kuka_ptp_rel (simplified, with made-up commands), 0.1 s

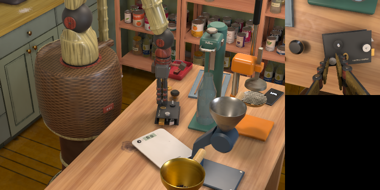R joints -22 2 45 113 0 20 168, 388 146 56, 0 0 -100, 55 -84 0, 18. Torso joints 262. Camera 1482 -1096 1116, -59 61 -53, 72 70 -1

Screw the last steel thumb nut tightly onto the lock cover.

GRIP(29.3)
